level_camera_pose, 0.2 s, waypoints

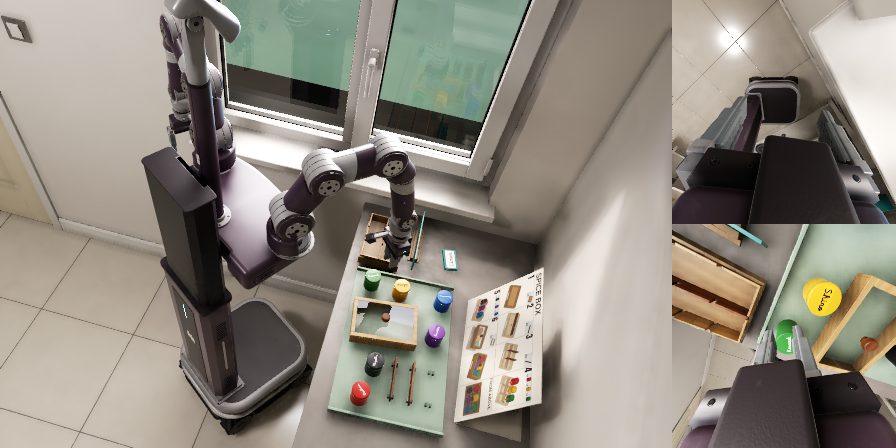R 304 1416 1016, 0 100 0, 40 0 -92, 24. L -387 1348 1419, 0 100 0, 87 0 49, 94. Base. Camera 1544, 7 77 63, 100 -9 0
R576854504500600500540500408024 L403837605500600500587500549094 B500500500

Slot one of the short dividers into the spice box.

R576854491500600500511500401024
